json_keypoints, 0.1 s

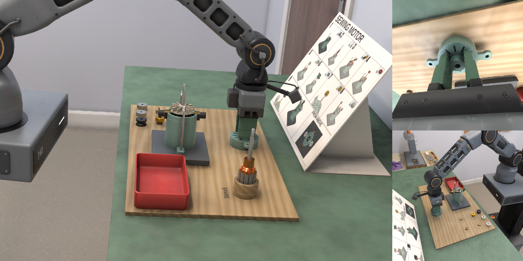R 590 165 846, 0 0 -100, 13 -99 0, 23. Base. Camera 505 -1205 1409, -2 92 -39, 99 5 8
{"arm": {"points": [590.4, 164.7, 966.0, 587.6, 185.9, 846.0, 593.2, 143.1, 846.1]}, "base": [0.0, 0.0, 0.000]}

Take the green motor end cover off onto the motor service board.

{"arm": {"points": [590.2, 164.7, 965.0, 586.8, 192.5, 845.0, 594.1, 136.8, 845.0]}, "base": [-0.1, 0.0, 0.000]}
